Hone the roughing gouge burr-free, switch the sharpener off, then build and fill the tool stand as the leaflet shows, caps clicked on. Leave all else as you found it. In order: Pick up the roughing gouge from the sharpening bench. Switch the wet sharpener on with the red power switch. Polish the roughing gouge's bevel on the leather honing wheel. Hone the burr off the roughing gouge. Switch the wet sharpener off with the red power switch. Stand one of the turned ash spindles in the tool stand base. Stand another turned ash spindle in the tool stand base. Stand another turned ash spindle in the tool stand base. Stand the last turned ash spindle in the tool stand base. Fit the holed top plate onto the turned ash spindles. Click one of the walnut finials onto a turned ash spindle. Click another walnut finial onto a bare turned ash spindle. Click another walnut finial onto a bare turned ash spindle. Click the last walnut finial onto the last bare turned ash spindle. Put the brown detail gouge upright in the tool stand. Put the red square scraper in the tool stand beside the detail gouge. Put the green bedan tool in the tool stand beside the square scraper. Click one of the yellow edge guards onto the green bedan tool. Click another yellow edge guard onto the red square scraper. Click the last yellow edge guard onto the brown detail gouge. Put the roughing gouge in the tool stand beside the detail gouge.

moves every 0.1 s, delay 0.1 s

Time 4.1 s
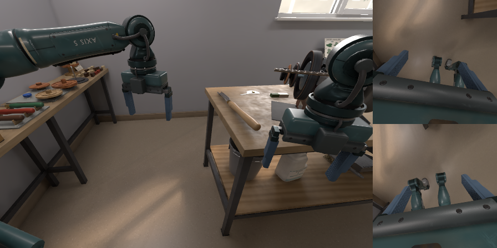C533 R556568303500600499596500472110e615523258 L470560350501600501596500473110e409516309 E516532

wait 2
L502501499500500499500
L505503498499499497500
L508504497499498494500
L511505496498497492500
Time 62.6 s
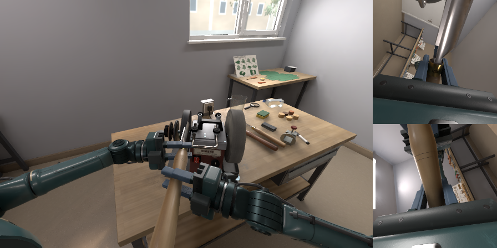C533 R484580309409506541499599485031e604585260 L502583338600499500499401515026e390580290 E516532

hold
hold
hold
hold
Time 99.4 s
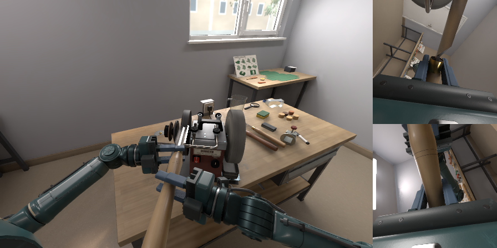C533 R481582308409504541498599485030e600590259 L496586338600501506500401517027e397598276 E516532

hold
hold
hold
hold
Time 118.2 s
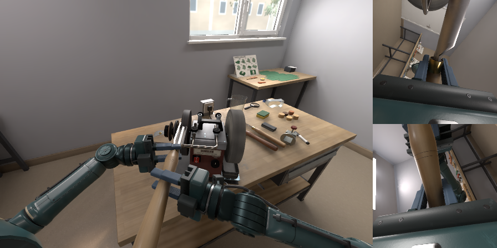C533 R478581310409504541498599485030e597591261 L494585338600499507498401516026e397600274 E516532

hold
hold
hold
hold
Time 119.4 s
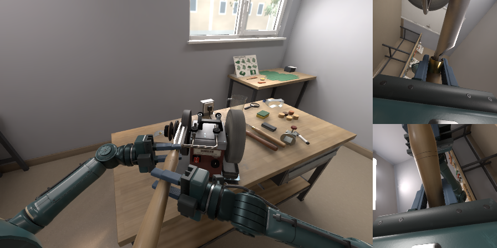C533 R478582310409504541498599485030e597591261 L494585338600499507498401516026e397600274 E516532

hold
hold
hold
hold
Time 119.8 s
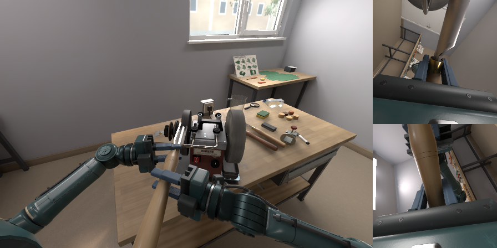C533 R478581310409504541498599485030e597591261 L494585338600500507498401516026e397600275 E516532

hold
hold
hold
hold
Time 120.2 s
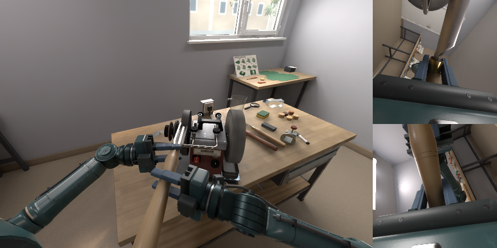C533 R478581310409504541498599485030e597591261 L494585338600500507498401516026e397600274 E516532

hold
hold
hold
hold
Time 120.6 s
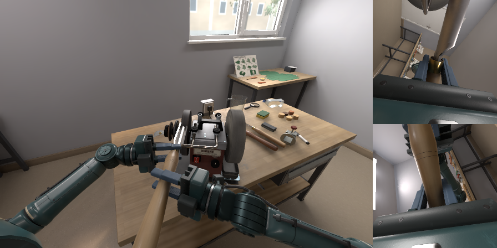C533 R478582310409504541498599485030e597591261 L494585338600499507498401516026e397600274 E516532

hold
hold
hold
hold
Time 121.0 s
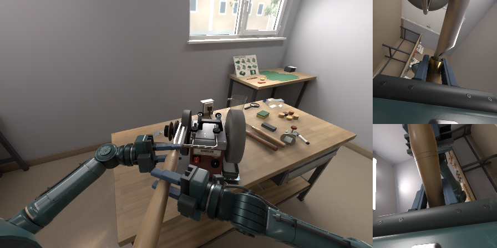C533 R478581310409504541498599485030e597591261 L494585338600499507498401516026e397600274 E516532

hold
hold
hold
hold
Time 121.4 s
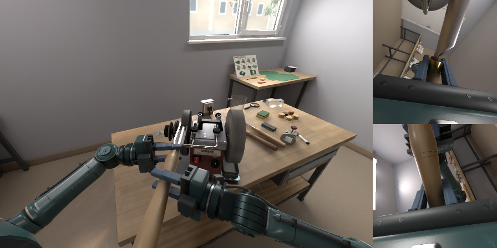C533 R478581310409504541498599485030e597591261 L494585338600499507498401516026e397600274 E516532

hold
hold
hold
hold
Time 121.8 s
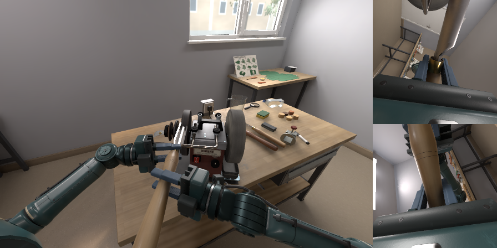C533 R478581310409504541498599485030e597591261 L494585338600499507498401516026e397600274 E516532

hold
hold
hold
hold
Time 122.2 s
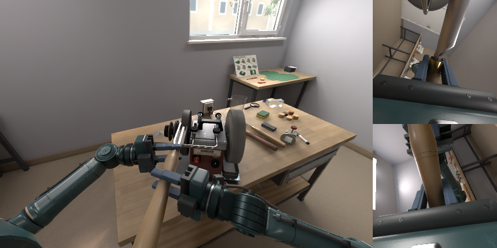C533 R478581310409504541498599485030e597591261 L494585338600499507498401516026e397600274 E516532

hold
hold
hold
hold
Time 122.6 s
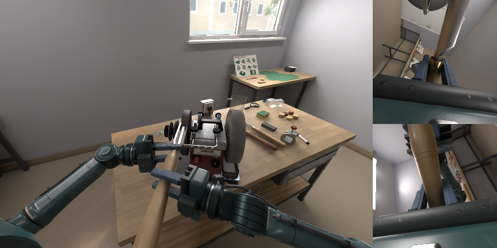C533 R478581310409504541498599485030e597591261 L494585338600499507498401516026e397600274 E516532

hold
hold
hold
hold
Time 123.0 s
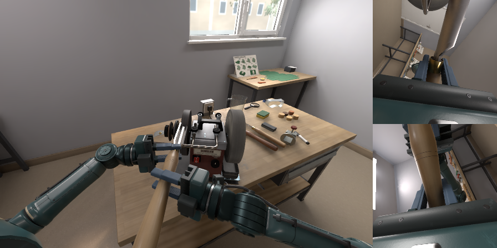C533 R478581310409504541498599485030e597591261 L494585338600499507498401516026e397600274 E516532

hold
hold
hold
hold
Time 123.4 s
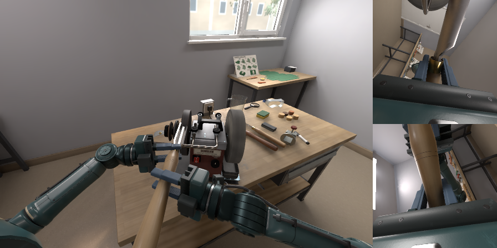C533 R478581310409504541498599485030e597591261 L494585338600499507498401516026e397600274 E516532

hold
hold
hold
hold
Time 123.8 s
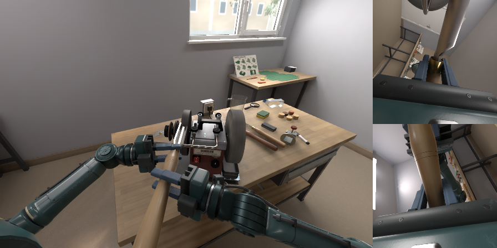C533 R478581310409504541498599485030e597591261 L494585338600499507498401516026e397600274 E516532

hold
hold
hold
hold
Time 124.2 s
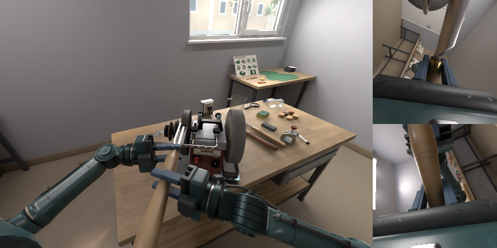C533 R478581310409504541498599485030e597591261 L494585338600499507498401516026e397600274 E516532

hold
hold
hold
hold
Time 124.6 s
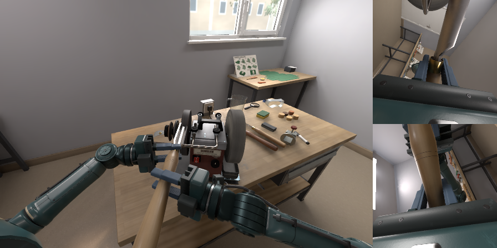C533 R478581310409504541498599485030e597591261 L494585338600499507498401516026e397600274 E516532

hold
hold
hold
hold
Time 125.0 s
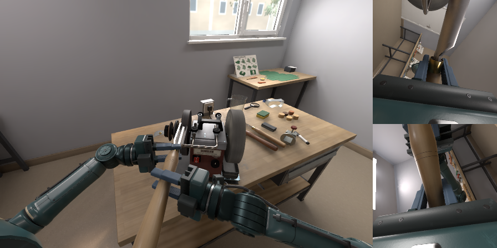C533 R478581310409504541498599485030e597591261 L494585338600499507498401516026e397600274 E516532

hold
hold
hold
hold
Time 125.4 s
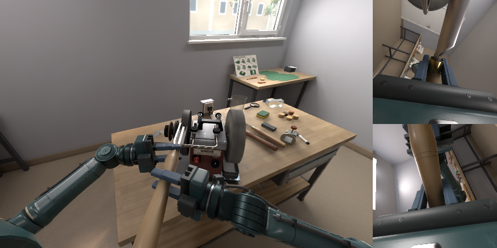C533 R478581310409504541498599485030e597591261 L494585338600499507498401516026e397600274 E516532

hold
hold
hold
hold
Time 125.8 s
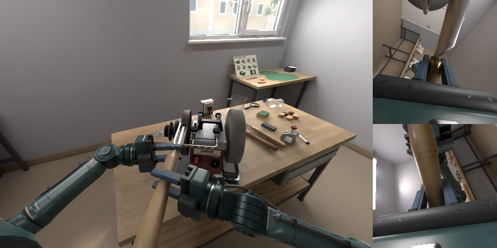C533 R478581310409504541498599485030e597591261 L494585338600499507498401516026e397600274 E516532

hold
hold
hold
hold
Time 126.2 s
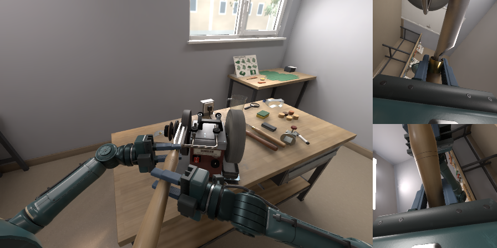C533 R478581310409504541498599485030e597591261 L494585338600499507498401516026e397600274 E516532

hold
hold
hold
hold
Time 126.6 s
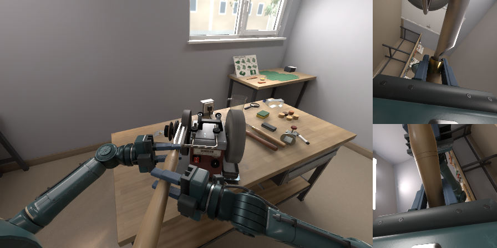C533 R478581310409504541498599485030e597591261 L494585338600499507498401516026e397600274 E516532

hold
hold
hold
hold
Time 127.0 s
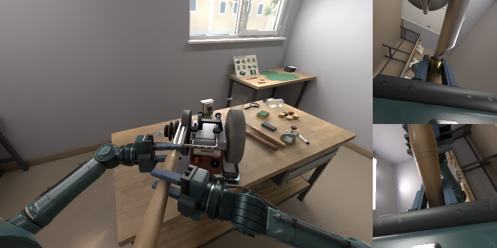C533 R478581310409504541498599485030e597591261 L494585338600499507498401516026e397600274 E516532

hold
hold
hold
hold
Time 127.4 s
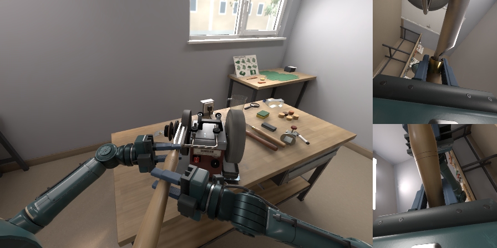C533 R478581310409504541498599485030e597591261 L494585338600499507498401516026e397600274 E516532

hold
hold
hold
hold
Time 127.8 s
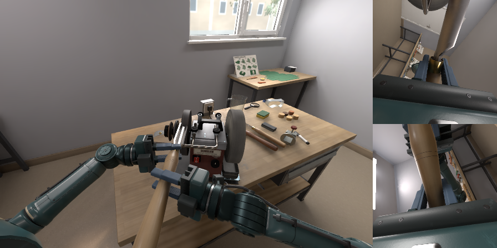C533 R478581310409504541498599485030e597591261 L494585338600499507498401516026e397600274 E516532

hold
hold
hold
hold
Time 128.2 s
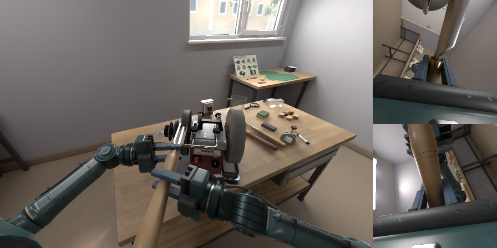C533 R478581310409504541498599485030e597591261 L494585338600499507498401516026e397600274 E516532

hold
hold
hold
hold
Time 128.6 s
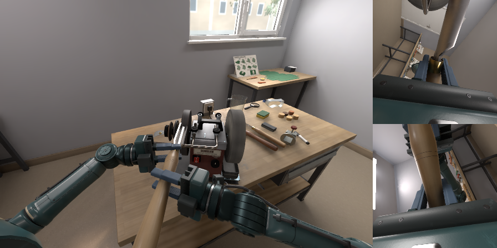C533 R478581310409504541498599485030e597591261 L494585338600499507498401516026e397600274 E516532

hold
hold
hold
hold
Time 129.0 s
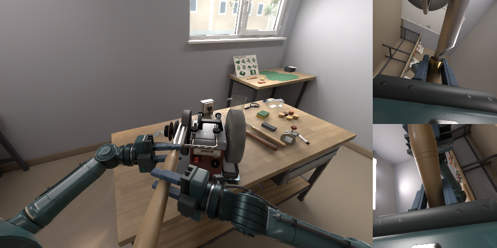C533 R478581310409504541498599485030e597591261 L494585338600499507498401516026e397600274 E516532

hold
hold
hold
hold
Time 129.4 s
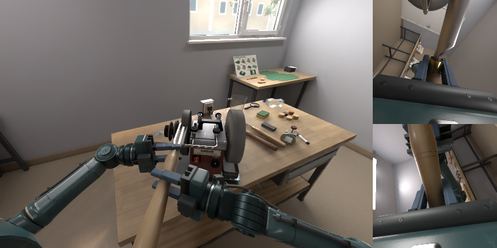C533 R478581310409504541498599485030e597591261 L494585338600499507498401516026e397600274 E516532

hold
R500500502
R500497502 L500499500
R501492502 L500493500
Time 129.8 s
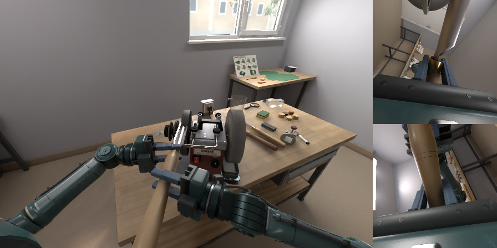C533 R478581310409504541498599485030e597591261 L494585338600500507498401517027e397599274 E516532

R501487502502500499500 L500489500
R500486501506500499500 L500486499
R500488500508500499500 L500489498500501500522
R500493500 L500494498499501500500
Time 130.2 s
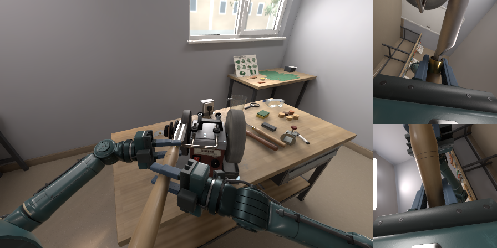C533 R478577310409504541498599487030e597589263 L494581338600500507499401516030e396598276 E516532

hold
hold
hold
hold
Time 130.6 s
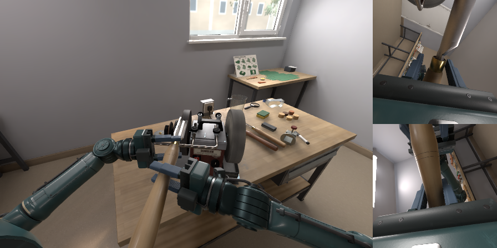C533 R478576310409503541499599489030e597589263 L494580338600500506499402518048e396597276 E516532

L500499501500500497500
L500498501500499491500
L501497501500498487500
L501497501499498486500e518520487
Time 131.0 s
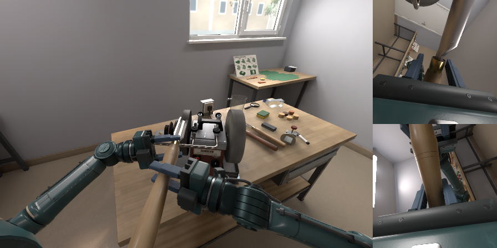C533 R478576310409503541499599489030e597589263 L494579339599488508487402518048e400603273 E516532

L500496501499498485500
L500497500499498485500
L499497500499498485500
L499497500498499485500
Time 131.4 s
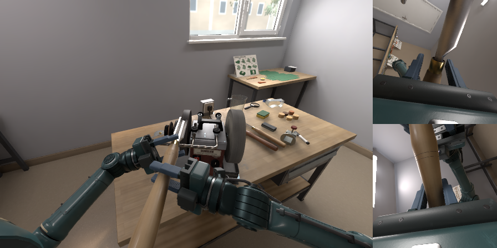C533 R478576310409503541499599489030e597589263 L494578339594466511465408518048e410611267 E516532

L499497500498499485500
L499497500499498485500
L499498501499498488500
hold
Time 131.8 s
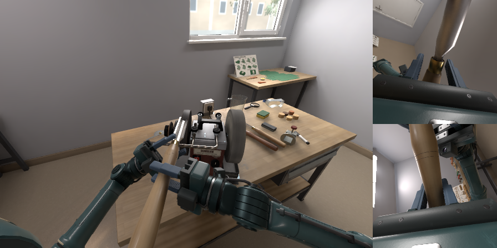C533 R478576310409503541498599489030e597589263 L493577339584447514446418520048e421617262 E516532

hold
hold
L500499499500500500460
L500499499500500500460
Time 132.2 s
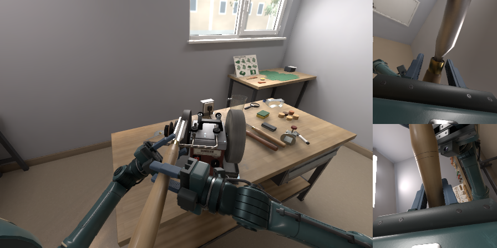C533 R478576310409503541498599489030e597589263 L493577339583447514445419520048e421617262 E516532

L500500500500500500460
L500500500500500500461
hold
hold
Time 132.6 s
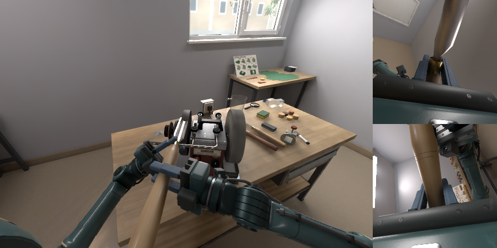C533 R478576310409504542498599488030e597589263 L493577339583447514445419519026e421618262 E516532

hold
hold
hold
hold
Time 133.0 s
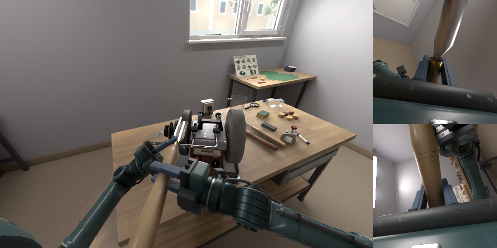C533 R478576310409504542498599488030e597589263 L493577339583447514445419519026e421618262 E516532

hold
hold
hold
hold
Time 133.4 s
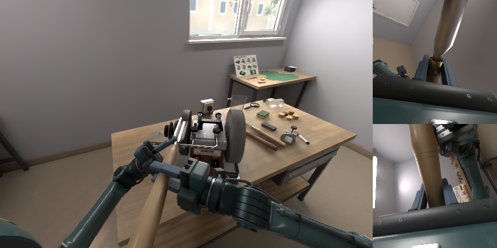C533 R478576310409504542498599488030e597589263 L493577339583447514445419519026e421618262 E516532

hold
hold
hold
hold
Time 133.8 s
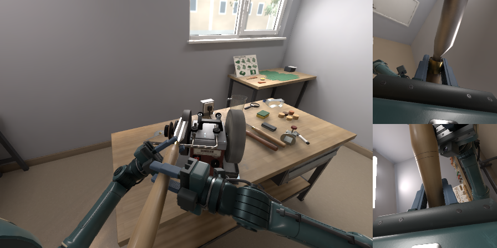C533 R478576310409504542498599488030e597589263 L493577339583447514445419519026e421618262 E516532

hold
R500500500502500500516
R500502500501501500500 L500500499500501501500
R499502499 L499500498500501507500e482492506
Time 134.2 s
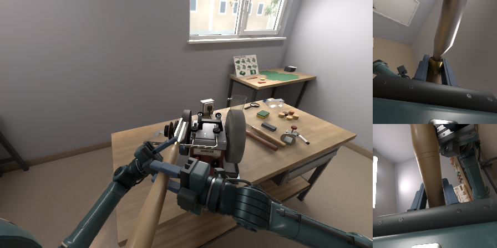C533 R478576310409503542498599488042e597590262 L493577339584447513446418520026e421617262 E516532

R498500497500500500500 L499499498501501514500
R497499496499500500500 L499500498501502517500
R498498497499499500500 L499500498502502517500
R498497497499499500500 L499500498502502516500
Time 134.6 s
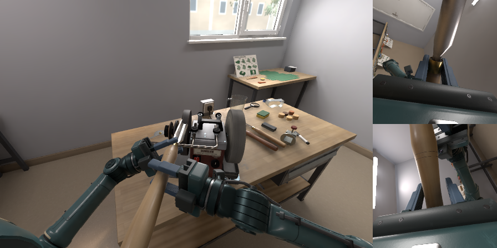C533 R477575309409504542498599488046e596591262 L493578338594469511467407519026e407610267 E516532

R499498497 L499500497501502516500
R498498497499500500500 L499500497501502517500
R499498497498499500500 L499501497501503517500
R499504498 L499506499501502513500
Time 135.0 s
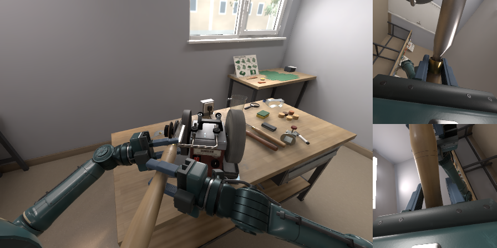C533 R477575308409504541498599485046e596590263 L492579337600495507493402519026e395598274 E516532

R500510499 L499510499501501509500
R500508499 L499507499501501505500
hold
hold
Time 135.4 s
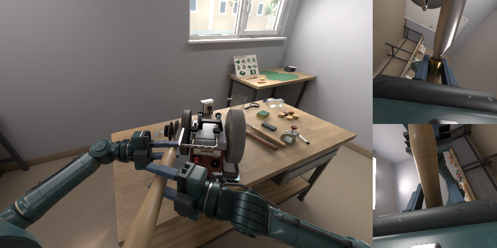C533 R476577308409505541498599485046e596591262 L492582337600504506503402518026e393595275 E516532

R500500500500500500460
R500500500500500500460
R500499499500500500460
R500500499500500500463
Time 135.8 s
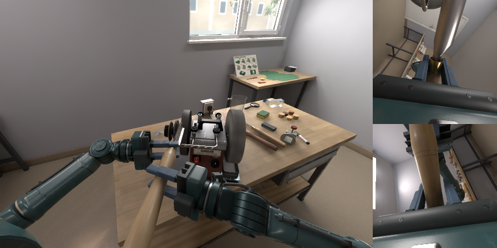C533 R476577308409505541498599485032e596591262 L492582337600503506502401516026e393595275 E516532

hold
L500499500497500500500
hold
hold
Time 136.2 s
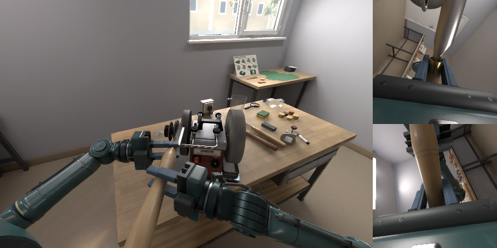C533 R476577308409505541498599485031e596591262 L492582337600504506502401517026e393595275 E516532

hold
hold
hold
hold
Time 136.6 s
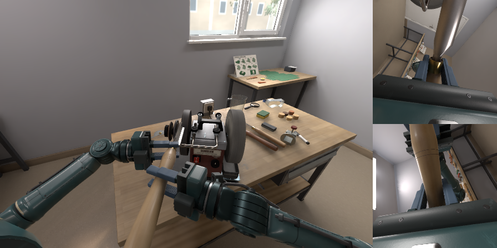C533 R476577308409505541498599485031e596591262 L492582337600504506502401517026e393595275 E516532

hold
hold
hold
hold
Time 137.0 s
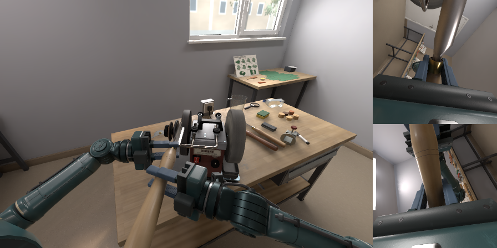C533 R476577308409505541498599485031e596591262 L492582337600504506502401517026e393595275 E516532

hold
hold
hold
hold
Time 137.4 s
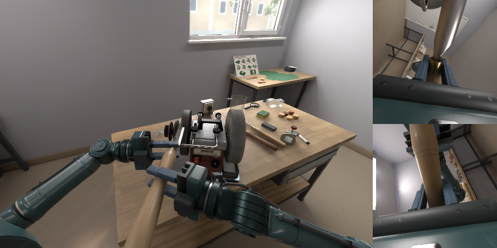C533 R476577308409505541498599485031e596591262 L492582337600504506502401517026e393595275 E516532

hold
R499503502 L500501502
R499505505 L499503503
R499505504 L500502503
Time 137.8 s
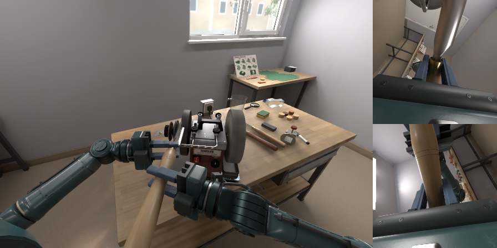C533 R476578309409505541498599484031e596591262 L492583338600504506503401517026e394596275 E516532

R500503503 L501501502
R501503503 L501502501
L500502501
R500502502
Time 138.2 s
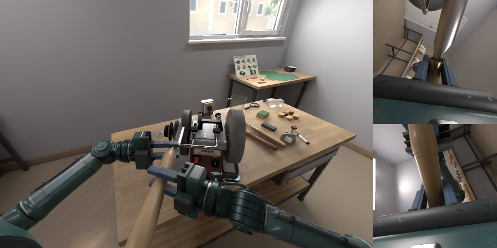C533 R476579309409505540498599485031e596591262 L492584339600503506502401516026e394596276 E516532

R500501502 L500502501
hold
hold
hold
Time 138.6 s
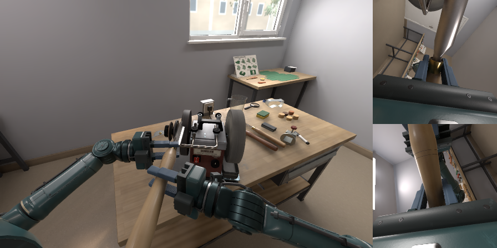C533 R476580310409505541498599485031e596591262 L492584339600503506502401516026e395597276 E516532

hold
hold
hold
hold
